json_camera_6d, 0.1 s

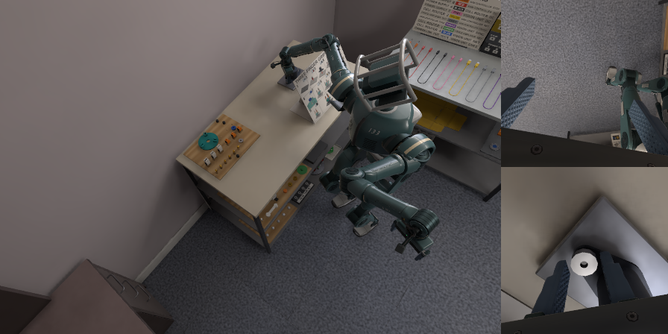R 242 -563 2048, 17 51 85, -26 -81 53, 37. L 546 266 1117, 15 50 85, -47 -72 51, 110. Base. Camera 1548, -15 -50 -85
{"right": {"position": [0.242, -0.563, 2.048], "rotation": [-0.952, 0.307, 0.007, -0.256, -0.805, 0.535], "gripper": 0.037}, "left": {"position": [0.546, 0.266, 1.117], "rotation": [-0.869, 0.480, -0.125, -0.472, -0.722, 0.506], "gripper": 0.110}, "base": [0.000, 0.000, 0.000]}

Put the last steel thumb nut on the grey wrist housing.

{"right": {"position": [0.233, -0.567, 2.026], "rotation": [-0.956, 0.293, 0.016, -0.239, -0.811, 0.535], "gripper": 0.037}, "left": {"position": [0.546, 0.267, 1.118], "rotation": [-0.869, 0.480, -0.125, -0.472, -0.722, 0.506], "gripper": 0.110}, "base": [0.000, 0.000, 0.000]}
